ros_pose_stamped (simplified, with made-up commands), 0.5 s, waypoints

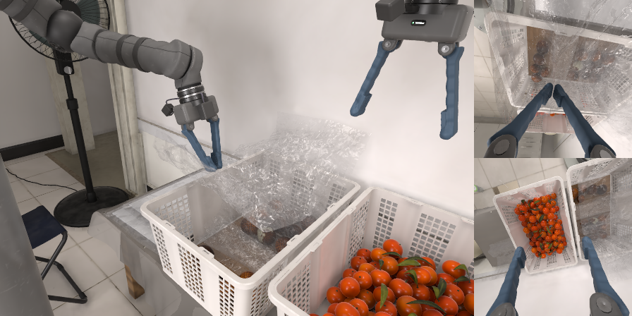R 503 -517 484, 0 0 -100, 11 99 0, 124. L 446 -154 294, 5 -34 -94, 100 -2 6, 2. Camera -20 -623 624, 69 59 -42, 66 -75 3
right_pose: {position: {x: 0.5026, y: -0.5170, z: 0.4841}, orientation: {x: -0.053, y: -0.999, z: 0.000, w: 0.000}}
right_gripper: {position: 0.1240}
left_pose: {position: {x: 0.4462, y: -0.1537, z: 0.2938}, orientation: {x: 0.706, y: 0.686, z: -0.102, w: 0.145}}
left_gripper: {position: 0.0016}

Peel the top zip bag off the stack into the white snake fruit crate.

right_pose: {position: {x: 0.5025, y: -0.5171, z: 0.4841}, orientation: {x: -0.053, y: -0.999, z: 0.000, w: 0.000}}
left_pose: {position: {x: 0.4469, y: -0.1533, z: 0.1680}, orientation: {x: 0.710, y: 0.688, z: 0.008, w: 0.150}}
left_gripper: {position: 0.0050}
